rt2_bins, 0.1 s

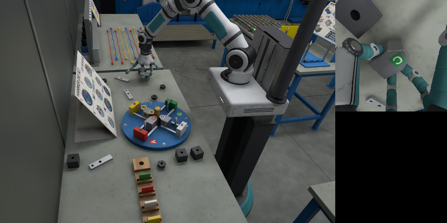R 467 -402 45, 0 0 -100, -21 98 0, 40, tips 0 -35 146, 112 -37 130, 13 20 147, -14 21 146, -110 -36 132. Base. Camera 602 956 835, -17 -76 -62, -98 16 8

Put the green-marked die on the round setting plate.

0 128 128 128 128 128 128 220 128 131 126 127 129 130 127 126 126 129 126 127 130 129 130 128 128 128
